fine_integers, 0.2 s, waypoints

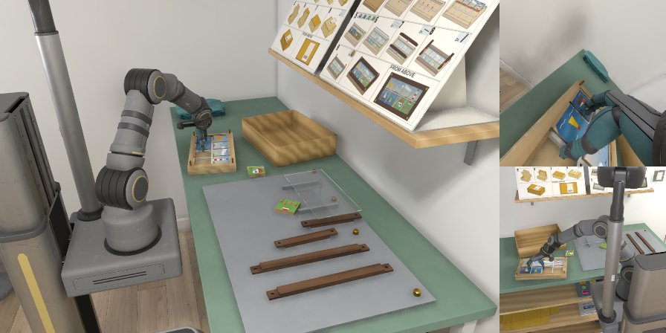R 314 483 41, 3 9 -100, 17 98 9, 66, tips 12 0 105, 18 79 105, 3 79 105. Base. Camera 183 -892 631, 20 87 -45, 97 -24 -3
31391,48272,4133,2642,31086,1404,6640,1222,-22,10463,1799,7899,10521,302,7857,10525,0,0,0

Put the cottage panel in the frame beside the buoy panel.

31445,48321,4264,2636,31084,1402,6649,1230,28,10466,1794,7923,10518,307,7882,10526,-1,4,0
